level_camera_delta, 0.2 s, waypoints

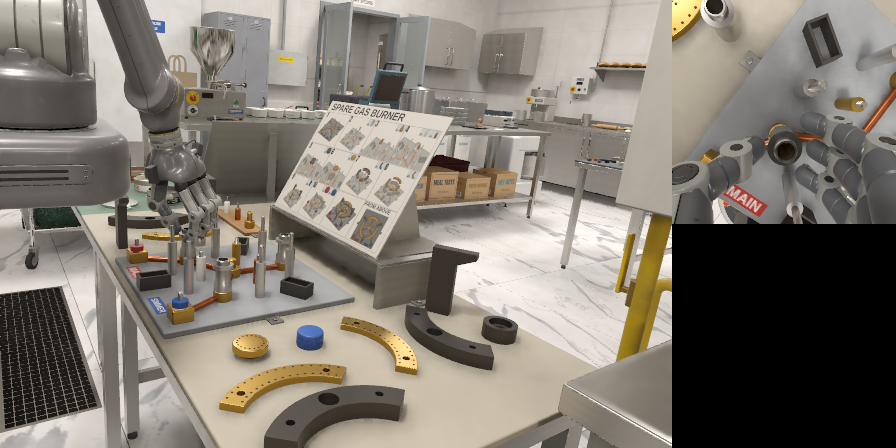R -284 314 1031, 16 97 18, 92 -8 -38, 40, tips 0 -30 176, 30 23 177, 0 33 179, -30 24 177. Base. Camera 405, 2 27 96, 100 -8 0

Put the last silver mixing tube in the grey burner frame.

R499483503500500500512t500493500i500512501m500504499r500511501 B500500500
